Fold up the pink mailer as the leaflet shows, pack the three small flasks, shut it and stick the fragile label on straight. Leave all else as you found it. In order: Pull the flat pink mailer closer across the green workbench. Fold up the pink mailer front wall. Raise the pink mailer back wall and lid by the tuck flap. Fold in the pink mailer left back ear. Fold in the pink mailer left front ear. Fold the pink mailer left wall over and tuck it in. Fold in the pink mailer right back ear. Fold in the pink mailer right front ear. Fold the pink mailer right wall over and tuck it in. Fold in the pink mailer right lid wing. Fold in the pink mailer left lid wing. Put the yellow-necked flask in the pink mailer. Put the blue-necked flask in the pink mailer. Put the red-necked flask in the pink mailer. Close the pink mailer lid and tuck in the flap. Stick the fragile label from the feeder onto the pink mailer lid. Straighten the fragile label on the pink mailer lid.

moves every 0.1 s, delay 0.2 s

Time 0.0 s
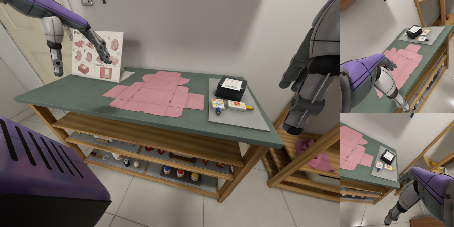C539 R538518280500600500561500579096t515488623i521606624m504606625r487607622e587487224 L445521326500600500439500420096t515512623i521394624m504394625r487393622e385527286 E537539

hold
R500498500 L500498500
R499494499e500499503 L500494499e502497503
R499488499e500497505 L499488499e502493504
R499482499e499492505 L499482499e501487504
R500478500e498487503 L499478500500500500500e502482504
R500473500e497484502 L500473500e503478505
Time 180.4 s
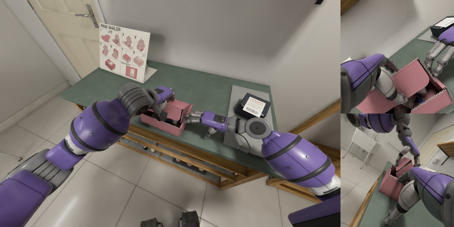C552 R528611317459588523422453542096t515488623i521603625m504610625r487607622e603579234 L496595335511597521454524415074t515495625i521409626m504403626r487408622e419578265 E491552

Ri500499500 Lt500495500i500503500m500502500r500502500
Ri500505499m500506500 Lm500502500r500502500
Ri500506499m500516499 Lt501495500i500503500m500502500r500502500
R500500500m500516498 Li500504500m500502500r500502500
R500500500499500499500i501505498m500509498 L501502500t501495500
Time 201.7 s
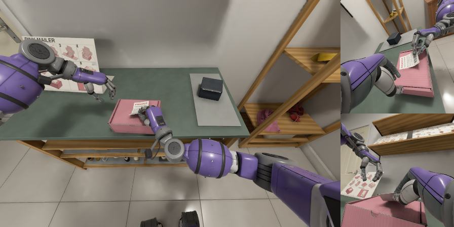C552 R467598328432547556504426567000t516543623i517553625m506545563r490543556e571590267 L431587340505600494411502454024t515472624i521434625m504434625r487433622e394550264 E491552

hold
hold
Rt503508498
R501499501
hold
hold
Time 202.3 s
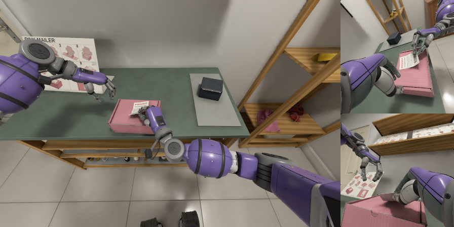C552 R467598328432547556504426567000t516542624i517553625m506545563r490543556e572589267 L431587340505600494411502454024t515472624i521434625m504434625r487433622e394550264 E491552

hold
R497500498500503500500
R495500497500506500500
R494501496500508500500
R495501496500508500500
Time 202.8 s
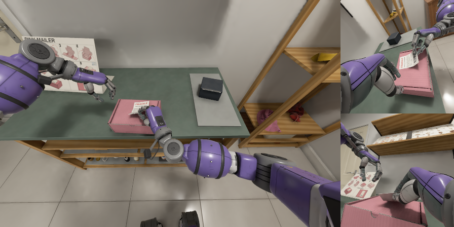C552 R466598328434547559506426566000t516543624i517553625m506545563r490543556e569591266 L431587340505600494411502454024t515472624i521434625m504434625r487433622e394550264 E491552

R495500495500508500500
R495499496500507500500
R497500497500505500500
hold
R500500500
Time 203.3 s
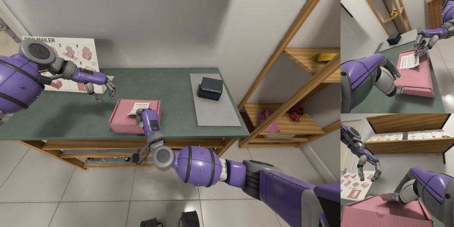C552 R464598326442547566514426565000t516543624i517553625m506545563r490543556e562594263 L431587340505600494411502454024t515472624i521434625m504434625r488433622e394550264 E491552

hold
hold
hold
R499500500
hold
hold
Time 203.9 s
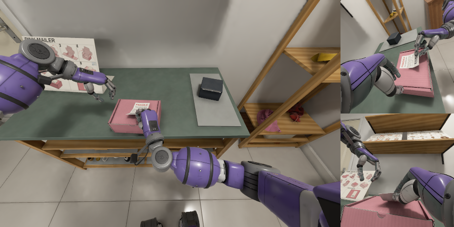C552 R464598326442547567515426565000t516543624i517553625m506545563r490543556e562595262 L431587340505600494411502454024t515472624i521434625m504434625r487433622e394550264 E491552

hold
R499503500 L514504503500503500500
R499506499 L530510506500507500500
R500508499 L545516509500510500500
R500507499 L549518510500511500500
R500505499 L551521510500511500500
